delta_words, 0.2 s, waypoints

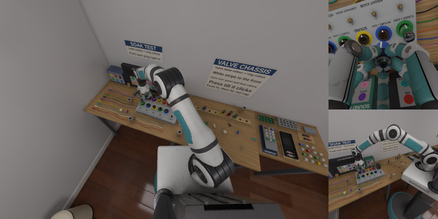R -165 750 624, 1 100 0, -1 0 100, 21, tips 0 -18 146, 17 -6 146, 11 15 146, -11 15 146, -18 -6 146. Base. Camera 951, 0 84 55, 100 0 0

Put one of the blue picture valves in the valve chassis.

R left 1 down 14 tipleft 1 close 15t500513493i480507487m488484488r512483488l520505487 B500500500
